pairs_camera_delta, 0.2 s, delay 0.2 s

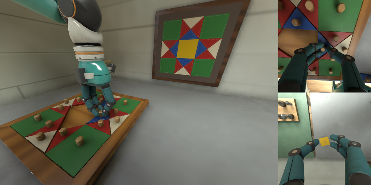R 550 -63 -92, 0 92 40, -92 -16 36, 29, tips 0 -23 146, 12 23 147, -12 22 147. L -113 56 281, 0 91 42, 91 18 -38, 5, tips 0 11 146, 12 -11 147, -12 -11 147. Base. Camera 208, 0 -91 -41

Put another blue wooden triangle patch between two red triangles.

R: position x=+0 y=+0 z=+0 grip=+1 thumb thumb_x=+0 thumb_y=+0 thumb_z=+0 index index_x=+0 index_y=+0 index_z=+0 middle middle_x=+0 middle_y=+0 middle_z=+0 | L: position x=+1 y=-7 z=-3 rotation rx=+0.0 ry=+0.1 rz=-0.1 grip=+20 thumb thumb_x=+0 thumb_y=+11 thumb_z=+0 index index_x=+0 index_y=-11 index_z=+0 middle middle_x=+0 middle_y=-11 middle_z=+0 | base forward=+0 left=+0 turn_left=+0.0
